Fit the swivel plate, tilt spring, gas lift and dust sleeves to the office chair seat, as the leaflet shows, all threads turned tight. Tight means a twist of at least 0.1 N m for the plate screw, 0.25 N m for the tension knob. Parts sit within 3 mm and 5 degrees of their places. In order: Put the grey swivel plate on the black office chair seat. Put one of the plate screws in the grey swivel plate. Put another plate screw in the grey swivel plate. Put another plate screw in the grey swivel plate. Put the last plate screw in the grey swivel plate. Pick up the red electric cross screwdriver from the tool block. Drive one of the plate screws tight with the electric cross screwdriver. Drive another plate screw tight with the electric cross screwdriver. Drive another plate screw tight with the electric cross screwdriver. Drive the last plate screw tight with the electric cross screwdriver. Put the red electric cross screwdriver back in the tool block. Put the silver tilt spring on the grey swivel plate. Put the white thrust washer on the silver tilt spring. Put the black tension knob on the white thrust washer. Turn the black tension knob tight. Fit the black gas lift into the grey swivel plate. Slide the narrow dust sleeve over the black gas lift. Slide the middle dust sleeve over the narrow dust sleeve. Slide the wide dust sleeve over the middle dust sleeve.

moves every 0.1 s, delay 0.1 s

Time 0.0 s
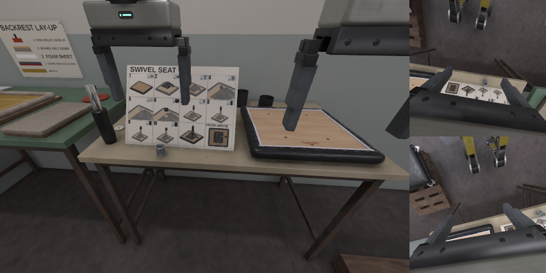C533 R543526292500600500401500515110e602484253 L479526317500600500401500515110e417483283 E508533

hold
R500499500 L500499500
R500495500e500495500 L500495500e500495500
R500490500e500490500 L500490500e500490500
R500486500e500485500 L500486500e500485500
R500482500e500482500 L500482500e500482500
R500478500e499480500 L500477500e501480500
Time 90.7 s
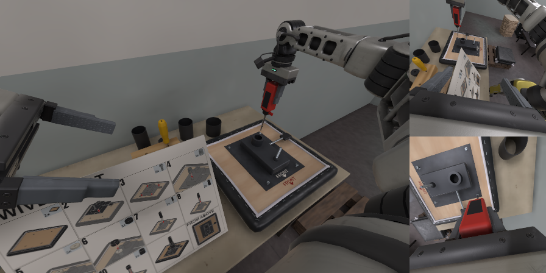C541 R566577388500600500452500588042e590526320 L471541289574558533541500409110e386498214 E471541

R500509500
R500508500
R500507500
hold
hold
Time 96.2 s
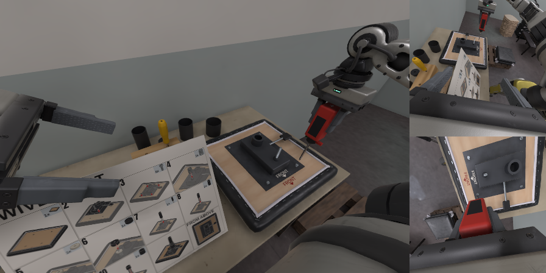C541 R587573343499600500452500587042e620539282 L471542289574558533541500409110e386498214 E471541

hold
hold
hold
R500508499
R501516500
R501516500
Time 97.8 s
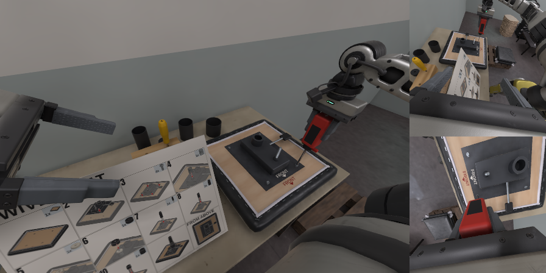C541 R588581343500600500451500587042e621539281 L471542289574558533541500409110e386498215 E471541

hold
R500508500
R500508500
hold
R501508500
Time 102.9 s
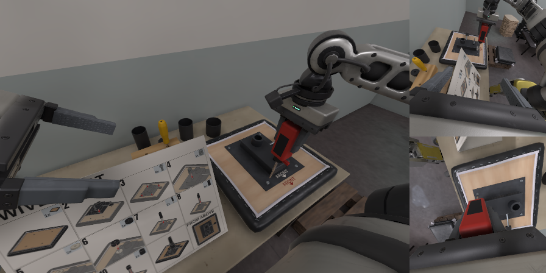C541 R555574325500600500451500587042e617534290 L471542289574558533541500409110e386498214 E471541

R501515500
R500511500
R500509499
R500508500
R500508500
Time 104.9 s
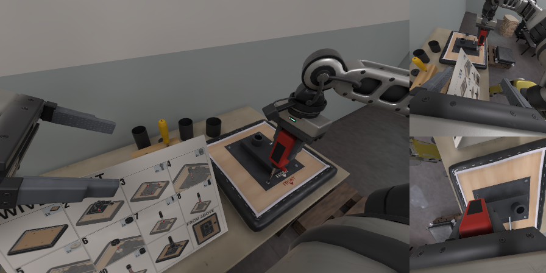C541 R556581325500600500451500587042e618535289 L471541289574558533541500409110e386498214 E471541

hold
hold
R500509500
hold
hold
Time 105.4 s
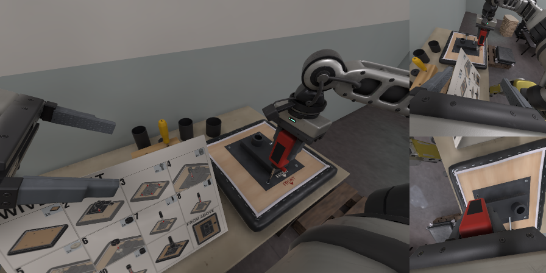C541 R556581325500600500451500587042e618535289 L471541289574558533541500409110e386498214 E471541

hold
hold
R501508500
R501508500
hold
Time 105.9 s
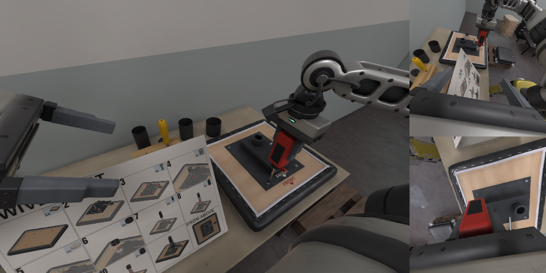C541 R556581325500600500451500587042e618535289 L471541289574558533541500409110e386498214 E471541

hold
hold
hold
R501508500
hold
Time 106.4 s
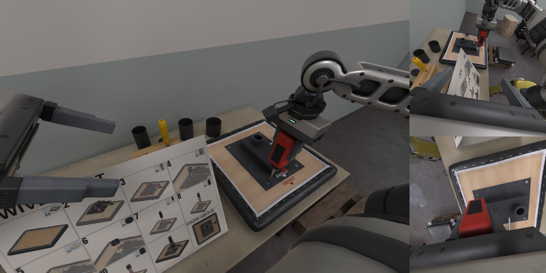C541 R556581325500600500449500586042e618535289 L471541289574558533541500409110e386498214 E471541

hold
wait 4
R501506500500499500500
R501503500500496500500
R501499500499496500500
R500495500
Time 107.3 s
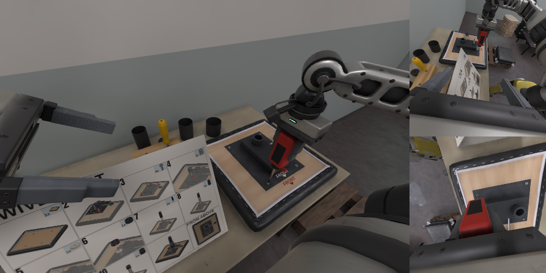C541 R556581325499600500447499584042e618535288 L471541289574558533541500409110e386498214 E471541

R500487500
R497482501
R482486505
R466493509500501500500
R453495512
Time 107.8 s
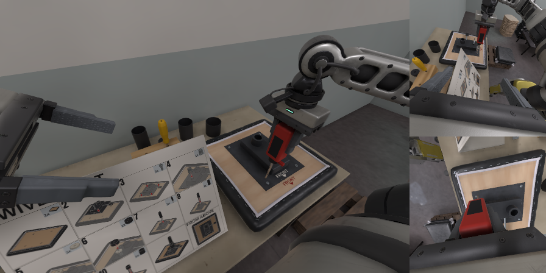C541 R550576326500600500446500584042e615533293 L471541289574558533541500409110e386498214 E471541

R447495514
R444494515501501500500e455477545
R443494515e453477539
R444493515501501501500e451482533
R444494515500501501500e449486528
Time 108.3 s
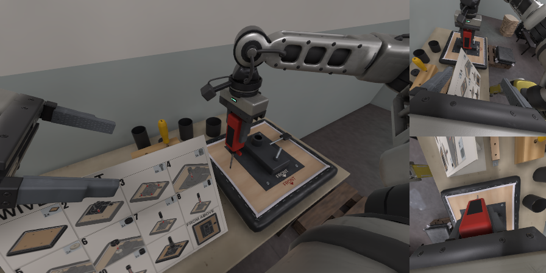C541 R521573334501600500447501585042e594522317 L471541289574558533541500409110e386498214 E471541

R444494515500501501500e447487523
R444494515
R444494515501501500500
R444494515
R444493515501501501500
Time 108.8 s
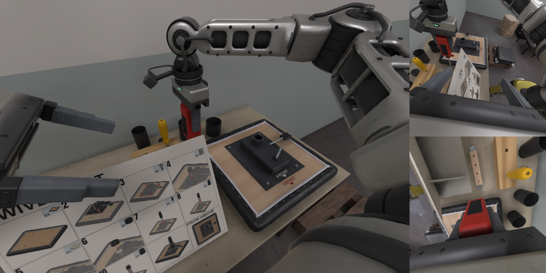C541 R490570342501600499449501586042e564516330 L471541289574558533541500409110e386498214 E471541

R444493515
R445493516501501501500
R446494516
R450494515500501500500
R455494513
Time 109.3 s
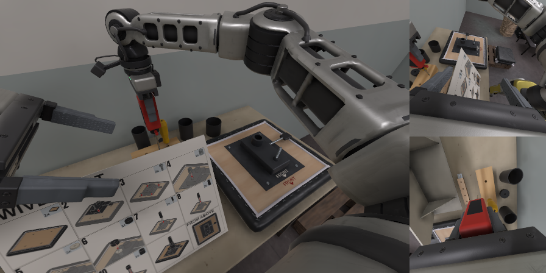C541 R460568350500600499450501587042e531516329 L471541289574558533541500409110e386498214 E471541

R466500510501501501500
R481508507
R493509505
hold
R500499501
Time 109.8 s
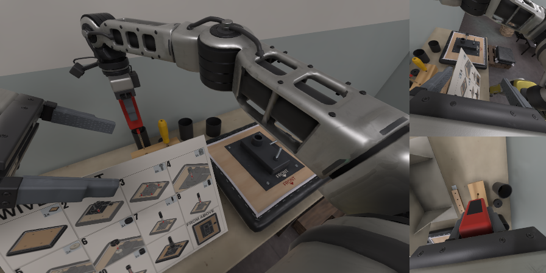C541 R447570354500600500451500587042e511520321 L471541289574558533541500409110e386498214 E471541

hold
hold
R500505501
R501515501
R501521501
R501522500
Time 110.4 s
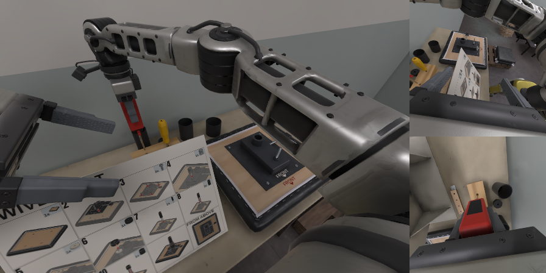C541 R447573354500600500451500587042e511521321 L471541289574558533541500409110e386498214 E471541

R500524500
R500530500
R500529500
R500523500
R500513500
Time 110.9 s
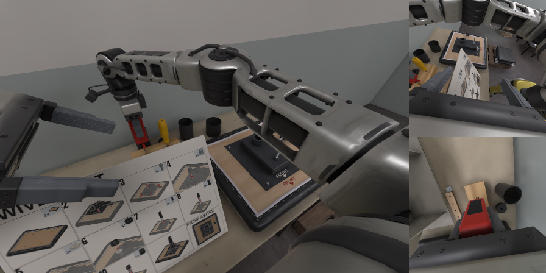C541 R447588354500600500452500587042e511529322 L471541289574558533541500409110e386498214 E471541

R500504500
R500500500
hold
R500499500501500500522
R500500500
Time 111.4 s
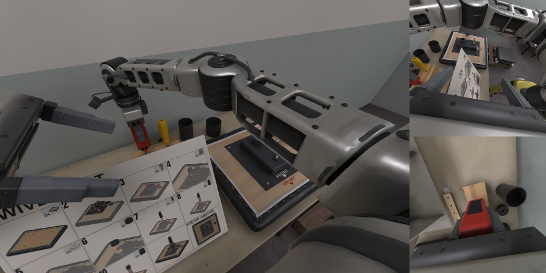C541 R447592354500600500452500587042e511531322 L471541289574558533541500409110e386498214 E471541

R500499500500500500500
hold
R500501500
hold
hold
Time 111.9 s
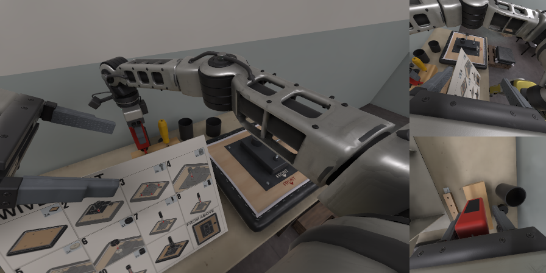C541 R447592355500600500452500587064e511531322 L471541289574558533541500409110e386498214 E471541

hold
E510506
E532520
E556535
E566542
E553535
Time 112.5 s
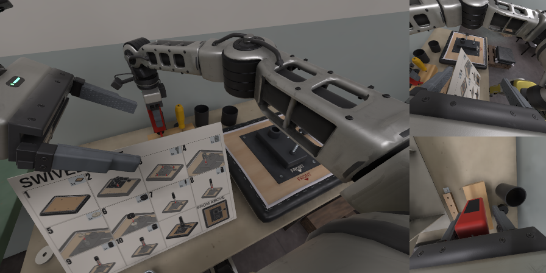C547 R466590362500600500465500594064e525529321 L480539294578558522527500404110e385496232 E480547

hold
hold
hold
hold
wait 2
R500498500 L497499501
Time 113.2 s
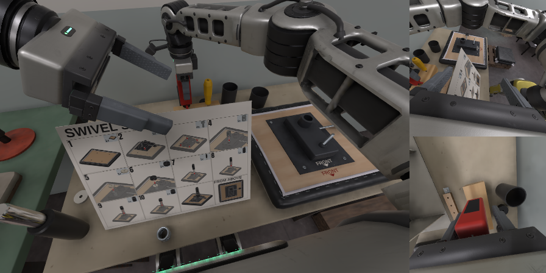C552 R485588367500600500479500598064e538527318 L489538297581558510513500401110e387494251 E488552

R500487500 L480498504
R500475500 L461496508
R499470500 L448495510
R499470499 L443494511e484521473
R500470500 L441495512e488517476
